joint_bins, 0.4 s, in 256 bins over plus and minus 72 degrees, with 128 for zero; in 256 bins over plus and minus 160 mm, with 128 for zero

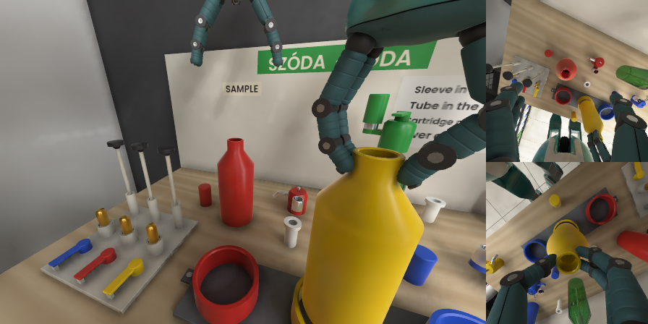R joints 129 62 -106 128 111 -65 42, 338 -117 246, -1 1 -100, 77 64 0, 26, tips 0 -22 145, 12 21 146, -12 22 146. L joints 124 24 -92 43 -62 96 -46, 568 6 360, 0 1 -100, 0 -100 -1, 126, tips 0 75 145, 12 -74 147, -12 -74 147. Torso joints 471. Base. Camera 201 -1 300, 93 -1 -37, -1 -100 0

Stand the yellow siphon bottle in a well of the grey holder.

125 125 123 130 121 135 132 22 128 128 128 128 128 128 128 128 128 128 128 128 128 128 128 128 255 128 128 128 128 128 128 128 128 128 128 128 128 128
